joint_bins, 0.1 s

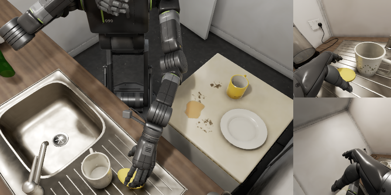R joints 99 24 -49 137 -142 78 -45, 313 75 1392, 20 97 -17, 92 -12 36, 96, tips 15 -12 123, 21 106 124, 4 106 125, -13 107 122, -28 104 102. L joints 72 5 -29 42 41 -58 20, 744 76 1020, 12 -44 -89, -99 2 -14, 95, tips 15 8 124, 21 -100 126, 4 -103 125, -13 -103 122, -28 -100 104. Torso joints 314. Camera 1062 135 1896, -58 0 -82, 0 100 0

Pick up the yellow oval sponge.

128 128 128 128 128 128 128 255 128 128 128 128 128 128 128 128 128 128 128 128 128 128 128 128 127 128 125 129 130 126 252 128 128 128 128 128 128 128 128 128 128 128 128 128 128 128 128
